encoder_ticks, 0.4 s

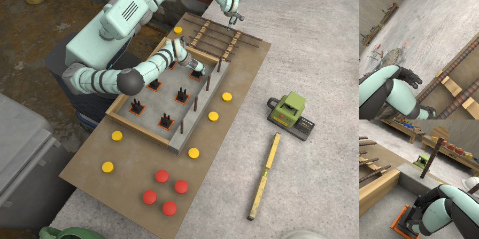R joints 145 33 -97 103 95 -70 137, 546 135 250, -8 35 -93, 100 0 -8, 22, tips 12 20 104, 18 54 105, 3 55 105. L joints 147 98 -119 99 121 -119 154, 570 482 258, 0 -11 -99, 0 -99 11, 52, tips 12 -7 104, 18 -72 105, 3 -71 106. Torso joints 31. Base. Camera 844 -593 1217, -22 41 -88, 88 48 0
3693,2429,944,3220,3130,1257,3604,22,12,20,104,18,54,105,3,55,105,3720,3162,692,3172,3424,693,3804,52,12,-7,104,18,-72,105,3,-71,106,31,0,0,2048

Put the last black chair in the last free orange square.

3685,2421,930,3239,3075,1258,3663,7,13,38,99,17,41,101,4,49,103,3721,3162,692,3173,3425,693,3804,52,12,-7,104,18,-72,105,3,-71,106,31,0,0,2048
